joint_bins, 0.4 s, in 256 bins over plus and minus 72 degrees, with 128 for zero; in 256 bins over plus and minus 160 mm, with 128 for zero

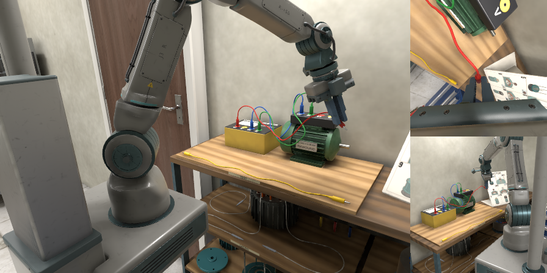R joints 50 18 15 101 -20 44 -71, 480 -357 203, 17 -32 -93, 71 -61 34, 10. Torso joints 523. Camera -292 -500 406, 74 59 -31, 61 -79 -6

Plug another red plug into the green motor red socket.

134 125 132 123 152 130 132 0 128
